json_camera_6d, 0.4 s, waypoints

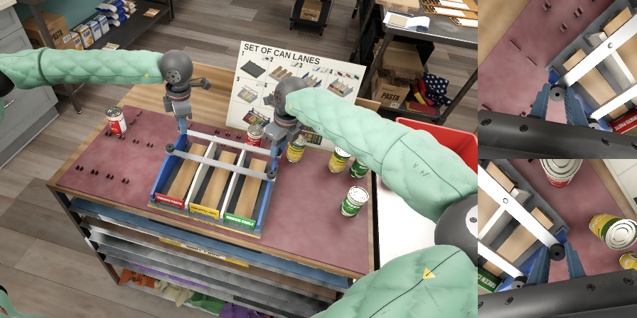R 117 -24 891, -7 66 75, 72 -49 49, 25. L -177 -101 928, -7 66 75, 31 73 -61, 25. Camera 756, 7 -66 -75
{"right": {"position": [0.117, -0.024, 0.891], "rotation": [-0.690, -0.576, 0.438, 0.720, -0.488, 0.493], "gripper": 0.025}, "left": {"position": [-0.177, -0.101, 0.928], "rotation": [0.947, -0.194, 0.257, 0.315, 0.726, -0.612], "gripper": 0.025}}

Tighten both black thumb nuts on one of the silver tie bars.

{"right": {"position": [0.117, -0.024, 0.890], "rotation": [-0.693, -0.574, 0.436, 0.718, -0.490, 0.495], "gripper": 0.040}, "left": {"position": [-0.176, -0.101, 0.928], "rotation": [0.948, -0.190, 0.256, 0.311, 0.727, -0.613], "gripper": 0.040}}
